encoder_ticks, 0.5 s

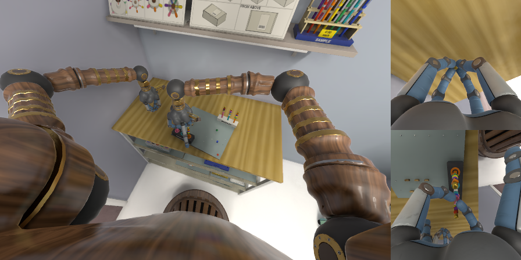R joints 4 85 -99 101 83 -82 -19, 518 179 971, 0 0 -100, -45 89 0, 8, tips 0 -14 162, 131 0 169, 0 14 162, -132 0 168. L joints 60 89 -112 93 87 -68 122, 684 439 900, 0 0 -100, -3 -100 0, 8, tips 0 13 178, 14 0 178, 0 -15 178, -14 1 178. Torso joints 389. Base. Camera 106 17 1619, 53 10 -84, 19 -98 0
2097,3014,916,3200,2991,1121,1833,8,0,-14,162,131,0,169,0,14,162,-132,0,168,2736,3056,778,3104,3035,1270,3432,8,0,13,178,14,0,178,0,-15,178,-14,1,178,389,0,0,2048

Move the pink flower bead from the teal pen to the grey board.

2132,3017,908,3197,2993,1129,1797,0,0,-12,161,131,0,168,0,12,161,-132,0,168,2734,3054,777,3102,3033,1271,3433,0,0,9,176,9,0,176,0,-10,176,-9,1,176,391,0,0,2048
